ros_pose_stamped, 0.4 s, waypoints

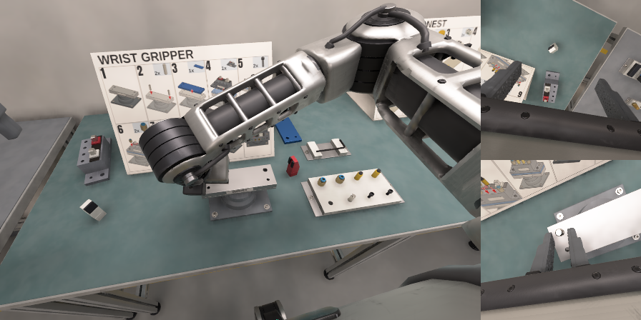R 378 -2 953, 44 -11 -89, -24 -97 0, 21. L 361 280 1147, 0 0 -100, -9 100 0, 110. Base. Head -13 50. Camera 115 -18 1308, 63 -15 -76, -23 -97 0
right_pose: {position: {x: 0.3780, y: -0.0020, z: 0.9526}, orientation: {x: 0.965, y: -0.118, z: 0.232, w: 0.029}}
right_gripper: {position: 0.0209}
left_pose: {position: {x: 0.3606, y: 0.2803, z: 1.1470}, orientation: {x: 0.043, y: -0.999, z: 0.000, w: 0.001}}
left_gripper: {position: 0.1100}
base: {forward: 0.0000, left: 0.0000, turn_left: 0.000}
head: {pan: -0.231, tilt: 0.868}

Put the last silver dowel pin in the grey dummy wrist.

right_pose: {position: {x: 0.3781, y: -0.0019, z: 0.9623}, orientation: {x: 0.965, y: -0.118, z: 0.231, w: 0.029}}
right_gripper: {position: 0.0193}
left_pose: {position: {x: 0.3606, y: 0.2798, z: 1.1471}, orientation: {x: 0.043, y: -0.999, z: 0.000, w: 0.001}}
base: {forward: -0.0004, left: 0.0000, turn_left: -0.001}
